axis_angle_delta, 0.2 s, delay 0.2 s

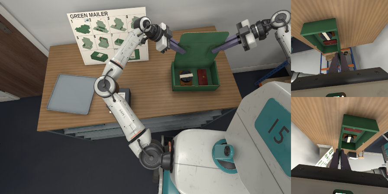R 583 -28 179, -9 76 -64, -99 -12 0, 9. L 566 131 179, 8 -76 -64, 100 10 0, 8. Base. Camera 46 234 819, 35 9 -93, 11 -99 -5

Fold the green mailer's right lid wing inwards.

right position: 0.0 0.3 -0.1; rotation: 0.01 0.01 -1.00 0.2; gripper: 0.4
left position: 0.1 -0.3 -0.1; rotation: 0.00 -0.01 1.00 0.5; gripper: 3.0
base: 0.0 0.0 0.0
